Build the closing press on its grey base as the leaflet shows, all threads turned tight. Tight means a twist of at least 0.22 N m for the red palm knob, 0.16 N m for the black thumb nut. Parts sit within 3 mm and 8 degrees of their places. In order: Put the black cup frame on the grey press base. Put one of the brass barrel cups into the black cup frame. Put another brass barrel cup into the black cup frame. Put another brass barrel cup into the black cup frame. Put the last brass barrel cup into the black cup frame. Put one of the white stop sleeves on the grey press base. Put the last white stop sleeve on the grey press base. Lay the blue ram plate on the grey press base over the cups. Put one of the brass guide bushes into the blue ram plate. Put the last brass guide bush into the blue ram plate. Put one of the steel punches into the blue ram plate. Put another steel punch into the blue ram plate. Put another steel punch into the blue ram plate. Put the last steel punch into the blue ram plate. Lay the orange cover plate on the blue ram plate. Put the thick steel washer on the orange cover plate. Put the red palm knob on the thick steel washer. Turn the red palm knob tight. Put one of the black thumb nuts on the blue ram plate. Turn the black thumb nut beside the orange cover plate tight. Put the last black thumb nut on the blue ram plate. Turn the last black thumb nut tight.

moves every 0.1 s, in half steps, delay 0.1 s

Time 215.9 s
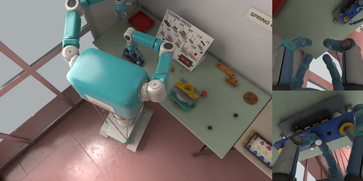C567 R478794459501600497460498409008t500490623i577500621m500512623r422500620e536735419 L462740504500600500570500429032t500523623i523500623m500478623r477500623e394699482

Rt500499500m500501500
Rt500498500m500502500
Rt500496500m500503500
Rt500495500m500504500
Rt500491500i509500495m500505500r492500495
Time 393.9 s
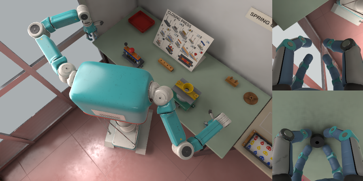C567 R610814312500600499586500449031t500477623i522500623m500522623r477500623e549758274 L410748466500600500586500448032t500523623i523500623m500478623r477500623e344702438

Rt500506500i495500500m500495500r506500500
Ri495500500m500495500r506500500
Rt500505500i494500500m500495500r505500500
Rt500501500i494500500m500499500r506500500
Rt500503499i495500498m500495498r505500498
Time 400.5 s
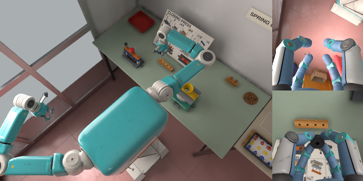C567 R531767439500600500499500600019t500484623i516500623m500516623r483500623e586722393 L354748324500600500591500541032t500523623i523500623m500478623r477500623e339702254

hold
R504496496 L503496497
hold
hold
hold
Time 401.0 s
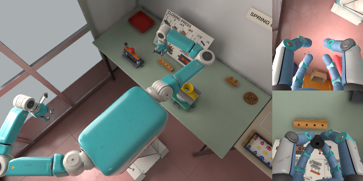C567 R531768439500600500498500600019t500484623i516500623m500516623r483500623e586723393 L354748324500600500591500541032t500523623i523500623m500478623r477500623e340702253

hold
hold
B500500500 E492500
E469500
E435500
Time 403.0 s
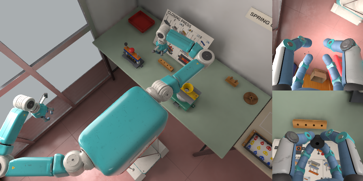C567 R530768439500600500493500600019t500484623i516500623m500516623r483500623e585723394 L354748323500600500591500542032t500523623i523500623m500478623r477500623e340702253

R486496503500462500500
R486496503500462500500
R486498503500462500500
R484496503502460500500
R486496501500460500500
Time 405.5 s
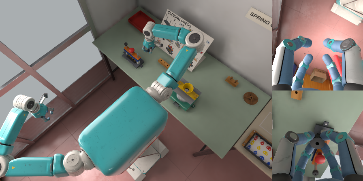C567 R509767444500600500405500470019t500484623i516500623m500516623r483500623e568697405 L354748323500600500591500541032t500523623i523500623m500478623r477500623e340702253

R484496501500462500500
R486496503502462500500
R488496503502462500500
R486496501500462500500
R484498501500460500500
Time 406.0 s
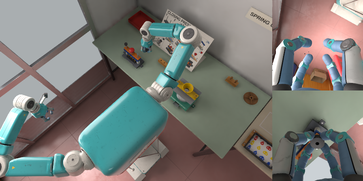C567 R505766445500600501422500438019t500484623i516500623m500516623r483500623e561687406 L354748323500600500591500541032t500523623i523500623m500478623r477500623e340702253

R484498503500460500500
R486496503500462500500
R486496503500462500500
R486496503500462500500
R486496503500462500500
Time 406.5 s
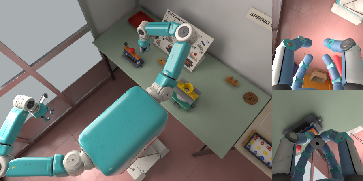C567 R501766446500600500449500414019t500484623i516500623m500516623r483500623e555684407 L354748323500600500591500542032t500523623i523500623m500478623r477500623e340702253

R486496501500462500500
R486496501500462500500
R486496503502462500500
R486496503502462500500
R486496503500460500500
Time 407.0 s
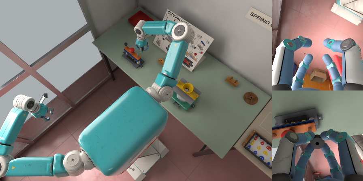C567 R497766447500600500482500402019t500484623i516500623m500516623r483500623e550683408 L354748323500600500591500542032t500523623i523500623m500478623r477500623e340702253

R486498503500460500500
R486496503500462500500t500510494i489500495
R486496501500462500500
R486496501500462500500
R486498503500462500500
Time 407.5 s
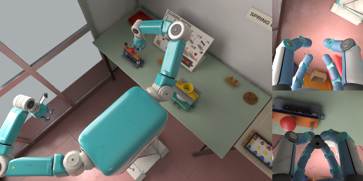C567 R493766448500600500519500402019t500484622i516500623m500516623r483500623e546682409 L354748323500600500591500541032t500523623i523500623m500478623r477500623e340702253

R486496503500462500500
R486500501500462500500
R490514501500468500500
R492530502500478500500
R496546500500488500500
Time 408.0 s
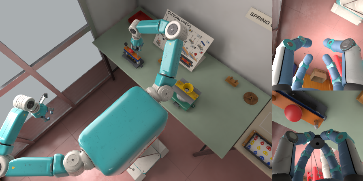C567 R489767449501600500551499414019t500484622i516500623m500516623r483500623e542683411 L354748323500600500591500541032t500523623i523500623m500478623r477500623e340702253

R500552500
R502534498
hold
R500498498
hold
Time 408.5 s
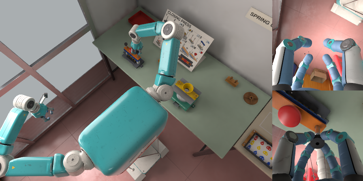C567 R488777449501600500555499417019t500484622i516500623m500516623r483500623e538685413 L354748324500600500591500541032t500523623i523500623m500478623r477500623e340702253

hold
R502500498498500502500
R502502498496500504500
R502502498496500502500t500509496i488500495m500486493
hold
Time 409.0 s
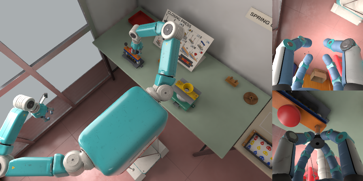C567 R488777449500600498555499417019t500484622i516500623m500516623r483500623e539686413 L354748323500600500591500541032t500523623i523500623m500478623r477500623e340702253

hold
R500498498
R502500498
R502504498
R500508498
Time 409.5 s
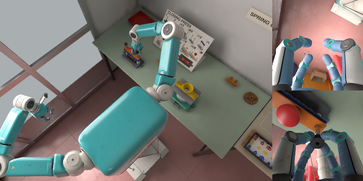C567 R488778449500600497555498417019t500483623i516500623m500516623r483500623e538686414 L354748323500600500591500541032t500523623i523500623m500478623r477500623e340702253

R500508500
R502506500
R502504498
hold
hold
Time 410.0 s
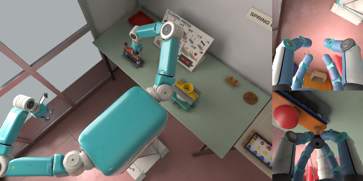C567 R488780449500600497555498417019t500483623i516500623m500516623r483500623e538686414 L354748323500600500591500541032t500523623i523500623m500478623r477500623e340702253

R500500500498544500500
R502500500498590500500
R502500498500610500500
R500500498500610500500
R500502500498610500500
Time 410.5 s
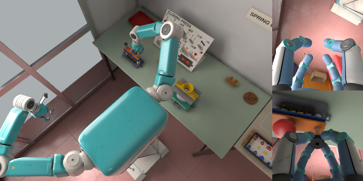C567 R488780449498600498507498400019t500483623i516500623m500516623r483500623e537685413 L354748323500600500591500541032t500523623i523500623m500478623r477500623e340702253

R502500500498610500500
R502500500500612500500e496494498
R502502500500612500500e502498498
R502500500500610502500e502500500
R502500500500608500500e500500500
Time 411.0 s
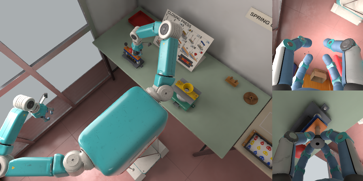C567 R488780449497600500419498441019t500484622i516500623m500516623r483500623e535682412 L354748323500600500591500541032t500523623i523500623m500478623r477500623e340702253

R502500500498610500500e498500500
R502500500500610500500e498500500
R502500500500610500500e500502502
R502500500500610500500e496500502
R502502500500610500500e494500502
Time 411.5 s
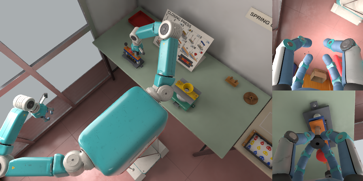C567 R488780449499600503407498537019t500484623i516500623m500516623r483500623e535682412 L354748323500600500591500541032t500523623i523500623m500478623r477500623e340702253

R502500500500610500500e494502502
R502500500500610502500e496502502
R502500500500610502500e496504502
R502500500498608500500e496506504
R502500500498608500500
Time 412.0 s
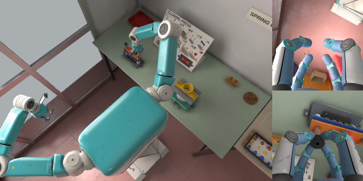C567 R488780449501600503482497598019t500483623i516500623m500516623r483500623e534682412 L354748323500600500591500541032t500523623i523500623m500478623r477500623e340702253

R502500500500610500500e496502502
R502500498500610500500
R502500498500610500500e498506504
R502500498498610500500i487500493m500486492r512500495
R502500498498610500500e500506504
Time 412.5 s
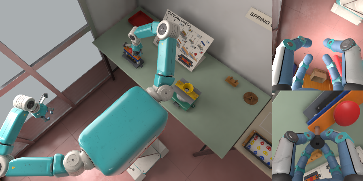C567 R488780449503600500580497560019t500484623i516500623m500516623r483500623e532682413 L354748323500600500591500541032t500523623i523500623m500478623r477500623e340702253

R502500498500610500500
R502500498500610500500
R502500498500602500500
R502500498500564500500
R502500498500524500500
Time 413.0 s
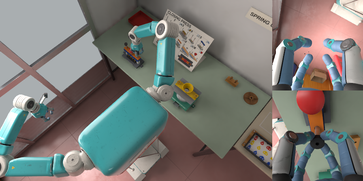C567 R488780449502600498597498475019t500483623i516500623m500516622r483500623e530681412 L354748323500600500591500541032t500523623i523500623m500478623r477500623e340702253

hold
hold
R500496500t500507497i491500496m500489495r509500496
R498494500t500502499i497500499m500496499r503500499
R498494500t500499500i501500500m500501500r499500500
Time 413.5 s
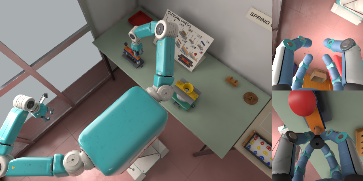C567 R488780449502600498594498465019t500483623i516500623m500516622r483500623e529681412 L354748323500600500591500541032t500523623i523500623m500478623r477500623e340702253

R500494500500492500500t500498500i502500500m500502500r498500500
R500494500500456500500t500497500i503500500m500503499r497500500
R500496498500418500500t500497500
R502498498500400500500t500498500
R502498498500398500500r499500500
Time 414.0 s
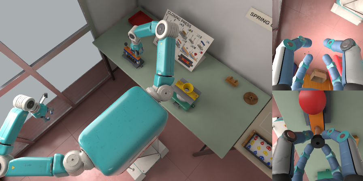C567 R488779449502600498600497496027t500480623i519500623m500520622r480500623e531682413 L354748324500600500591500541032t500523623i523500623m500478623r477500623e340702253

R502498500500396500500t500499500i502500500r498500500
R500498500502394500500m500501501
R502496498502396500500m500502501
R502496498500396500500t500499500i501500500
R500498498500396500500
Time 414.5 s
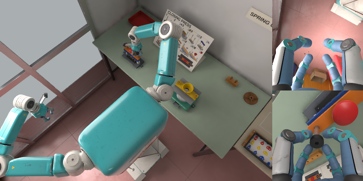C567 R488780449503600501561497579029t500479623i521500623m500521623r478500623e536685414 L354748324500600500591500541032t500523623i523500623m500478623r477500623e340702253

R500498500500396500500
R502498498500396500500
R502498498502396500500e508502498
R502498498502396500500
R500496500500396500500e500496498
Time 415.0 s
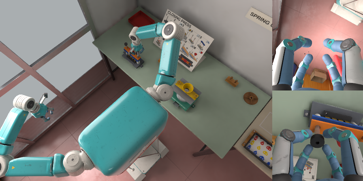C567 R488780449501600503469497595031t500478623i522500623m500522623r478500623e539687414 L354748324500600500591500541032t500523623i523500623m500478623r477500623e340702253

R502498500500396500500
R500496500500394500500e500498500
R502498498500394498500
R500498498502396500500e500500500
R502498498502396500500
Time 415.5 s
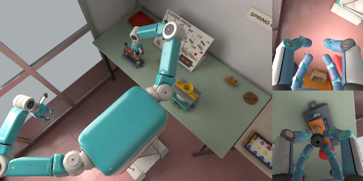C567 R488779449498600502404498528031t500478623i522500623m500522623r478500623e540687414 L354747324500600500591500541032t500523623i523500623m500478623r477500623e340702253

R500496500502396500500e500502500
R502496500500394500500e494498500
R500498498500394500500
R500498500502396500500e494500502
R502498500502396500500
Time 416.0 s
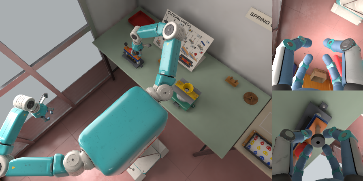C567 R488780449497600500422497437031t500478623i522500623m500522623r478500623e540687414 L354748324500600500591500541032t500523623i523500623m500478623r477500623e340702253

R500496498500396500500e494498502
R502498498500396500500t500503500i496500500m500496500r505500500
R500498500502394500500t500504500i495500500m500495500r506500500
R502498500502394500500t500504500i495500500
R502496500502396500500t500504500i495500500m500495500r506500499
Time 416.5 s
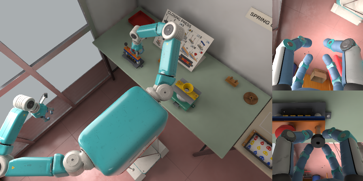C567 R488780449498600497507497400026t500480623i520500623m500520623r481500624e540688415 L354748324500600500591500541032t500523623i523500623m500478623r477500623e340702253

R500496500500410500500t500504501i500500499m500499500
R500498500500484500500t500504500i500500499r501500499e492496500
R500498498500564500500t500502498i494500497m500494497r506500497e482478493
R502498498500602500500t500504497i488500496m500488495r511500495
R502498498500610500500t500508495i484500493m500483492r515500493
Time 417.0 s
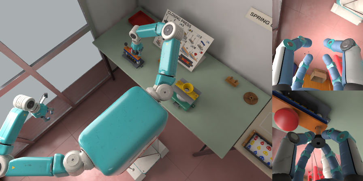C567 R488780449499600497540498408022t500484623i518500623m500519624r483500623e538687414 L354748324500600500591500541032t500523623i523500623m500478623r477500623e340702253

R502496498500612500500t500507497i487500495m500487495r512500495
R500496498500612500500t500505498i490500496m500490496r510500496
R500496498498610500500
R500496498498610502500
R500498498500612500500e492490496
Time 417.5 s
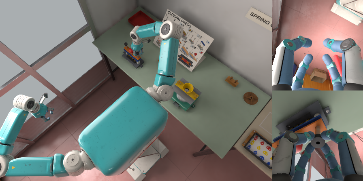C567 R488780449497600499435497424020t500483623i517500623m500517623r484500623e535683412 L354748324500600500591500541032t500523623i523500623m500478623r477500623e340702253

R500498498500612500500e498496498
R500496500500610500500e502502500
R500496500500610500500t500507496i488500494m500488494r512500494
R498498498500612500500t500506497i489500495m500490495r510500495e496498500
R498496500500612502500e502504502
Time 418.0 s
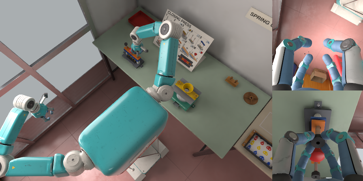C567 R488780449498600502400498507020t500484623i517500623m500517623r484500623e534682412 L354748324500600500591500541032t500523623i523500623m500478623r477500623e340702253

R500496500500612502500e498500502
R498496500500610500500t500507497i488500495m499489495r512500495e494500502
R498498500500610500500t500508496i486500494m499488494r513500494e496502502
R500496500500612502500t500507497i488500495m499489495r512500495e496502502
R500496500500612502500t500508496i487500493m499488494r513500493e494502502
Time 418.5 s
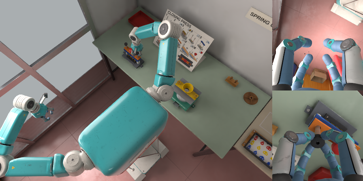C567 R488780449501600503454498589020t500483623i517500623m500517623r484500623e534682412 L354748323500600500591500541032t500523623i523500623m500478623r477500623e340702253

R498498500500612500500i486500493m499487494r514500493e494502502
R498496500500612500500m499487494
R500496502500610502500m499487494e498504502
R500496502500610502500m499487494e502506504
R500496502500612500500e502506504
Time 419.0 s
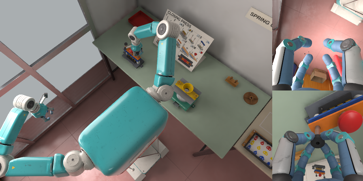C567 R488780449503600501552497585020t500484622i516500623m500517623r484500623e532682413 L354748324500600500591500541032t500523623i523500623m500478623r477500623e340702253

R500496500500612500500
R500496500500612500500m499487493e500502500
R500496500500610500500m499487493
R502496500500604502500m498487493
R500496500500566500500t500506497i488500494m498489495r512500494
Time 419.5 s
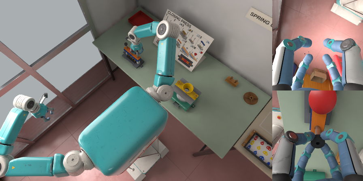C567 R488780449503600498600497500020t500484622i516500623m500517623r484500623e531682413 L354748324500600500591500541032t500523623i523500623m500478623r477500623e340702253

R500496500500524500500t500505498i490500496m498491496r510500496
Rm498490496
Rt500506498i489500495m498489496r512500495
Rt500505498i491500496m498491496r510500496
Rt500502499i497500499m499497499r503500499
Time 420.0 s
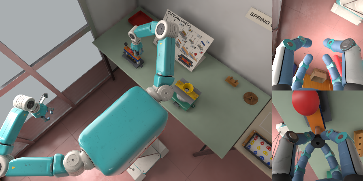C567 R488780449502600497596497471020t500484623i517500623m500517623r484500623e530681412 L354748324500600500591500541032t500523623i523500623m500478623r477500623e340702253

Rt500499500i501500500m500501500r499500500
Rt500498500i502500500m500502500r498500500
R502498500500492500500t500496500i503500500m500503500r497500500
R502498500500454500500i503500499m500503499r497500499
R502498498500414500500i503500500
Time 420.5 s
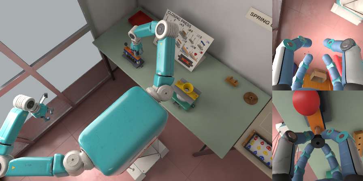C567 R488780449502600498596498473025t500482623i519500623m500520624r481500624e530681412 L354748324500600500591500541032t500523623i523500623m500478623r477500623e340702253

R500498498500396500500
R502498498502390500500i502500500r498500500
R502498498502388500500t500499500
R502498498500390500500
R500498498500390500500
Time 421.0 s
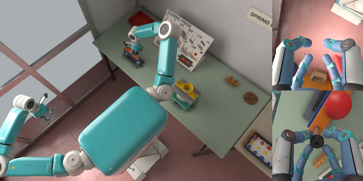C567 R488780449503600500580497560030t500479623i522500623m500522623r478500623e535685414 L354748324500600500591500541032t500523623i523500623m500478623r477500623e340702253

R500496498500390500500t500499500
R502496498500390500500
R502498500500390500500e510504501
R502498500502390500500
R500498498502388500500e504498498
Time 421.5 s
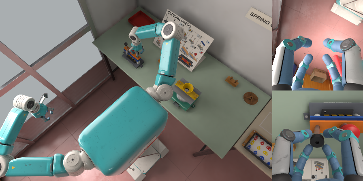C567 R488780449501600502481498598031t500478623i522500623m500522623r478500623e539687414 L354747324500600500591500541032t500523623i523500623m500478623r477500623e340702253

R500498498500388500500
R500496498500390500500e504500498
R502498500500390500500e502498498
R502496500502390500500
R500496500502388500500e498498500
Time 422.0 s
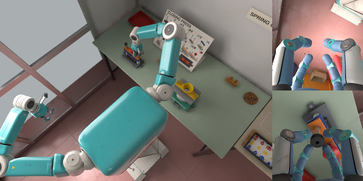C567 R488780449498600502410498544031t500478623i522500623m500522623r478500623e540687414 L354748324500600500591500541032t500523623i523500623m500478623r477500623e340702253

R502498498500388500500
R500498498502390500500e496498500
R502498500502390500500
R500496500502388498500e496498500
R502498500500390498500
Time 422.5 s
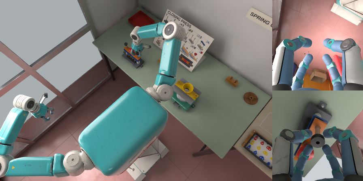C567 R488780449497600500416497446031t500478623i522500623m500522623r478500623e540687414 L354748324500600500591500541032t500523623i523500623m500478623r477500623e340702253

R500498498500390500500e494500502
R502498498500390500500t500503500i496500500m500496500r504500500
R500496500502388500500t500504500i495500500r505500500e494500502
R502498500502388500500t500504500m500496500r505500500e490496499
R500496500500388500500t500504500i495500500m500495500r506500500
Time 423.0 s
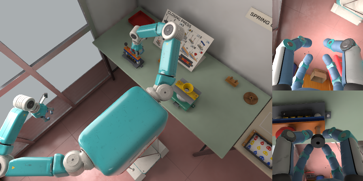C567 R488780449499600497502497400027t500480623i520500623m500520623r480500623e539688414 L354748324500600500591500541032t500523623i523500623m500478623r477500623e340702253

R500496498500404500500t500504500i495500500m500499500r505500500
R502498500500480500500t500504501i499500500m500500499r500500499
R502498498500562500500t500502499i495500497m500494497r506500497
R500498498500602500500t500505497i490500495m500489496r511500495
R500498498500610502500t500508495i486500493m500485493r516500492
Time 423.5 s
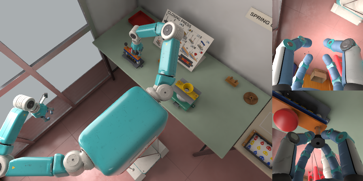C567 R488780449500600497539497408022t500484624i518500624m500519623r482500624e538688414 L354748324500600500591500541032t500523623i523500623m500478623r477500623e340702253

R500496498500610502500m500486494r514500493
R500496498500610500500m500487494
R500496498498612500500
R500496498498612500500
R500496498500610500500
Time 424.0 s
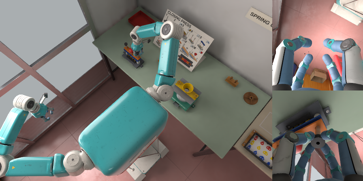C567 R488780449497600499442498418020t500484623i517500623m500517623r484500623e537684413 L354748324500600500591500541032t500523623i523500623m500478623r477500623e340702253

R500496498500610500500e492492498
R500496498500610500500e500498500
R500496500500612502500e500500500
R498496500500612500500e500502500
R498496500500610500500
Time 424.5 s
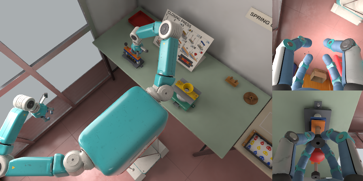C567 R488780449498600502400498507020t500484623i517500623m500517623r484500623e535682412 L354748324500600500591500541032t500523623i523500623m500478623r477500623e340702253

R498496500500610502500e494498500
R498496500500612502500e502504502
R498496500500612502500e498504504
R498496500500612500500e494500502
R498496500500610500500e494502502
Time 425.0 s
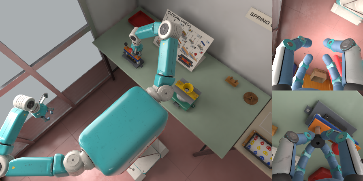C567 R488780449500600503454498589020t500484623i517500623m500516623r484500623e534682412 L354747324500600500591500541032t500523623i523500623m500478623r477500623e340702253

R500496502500610502500
R500496502500610502500t500509495m500489495e496502502
R500496502500612500500e498504504
R500496502500612500500e498506504
R500496502500612500500e500504502
